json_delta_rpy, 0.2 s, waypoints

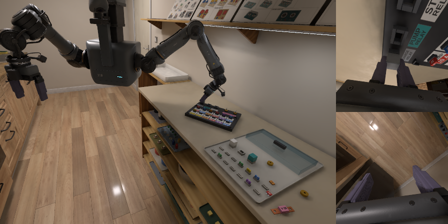R 566 -112 279, 0 0 -100, 0 100 0, 94. L -76 630 60, -20 -42 -89, 90 -44 0, 27. Base. Camera 1123 503 572, -88 -9 -47, -13 99 5

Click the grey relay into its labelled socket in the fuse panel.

{"right": {"position": {"x": -0.2, "y": -0.8, "z": 0.6}, "rotation": {"roll": -0.1, "pitch": 0.0, "yaw": 0.0}}, "left": {"position": {"x": 0.0, "y": 0.0, "z": -0.5}, "rotation": {"roll": 0.8, "pitch": -0.2, "yaw": 0.3}, "grip": 0.47}, "base": {"forward": -0.3, "left": 0.2, "turn_left": 0.0}}
